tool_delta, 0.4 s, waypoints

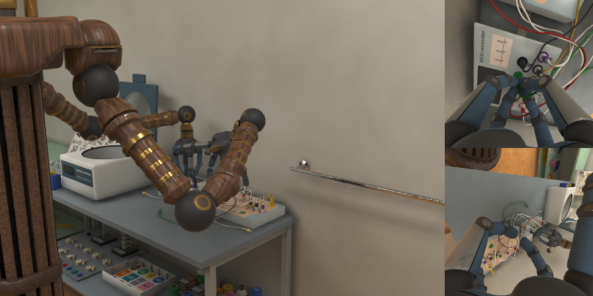R -52 483 1644, -52 71 48, 12 -50 86, 12, tips 0 -15 163, 146 0 158, 0 16 163, -145 0 158. L -164 647 2100, 0 100 0, 29 0 -96, 5, tips 0 13 178, 14 -1 178, 0 -12 178, -11 -1 178. Base. Camera 755, 0 24 97, 100 1 0

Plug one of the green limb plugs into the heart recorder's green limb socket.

R500500500500500500499t500500500i501500499m500500500r500500500 L501500510500500500495t500473481i463501470m500538469r539501468 B500500500
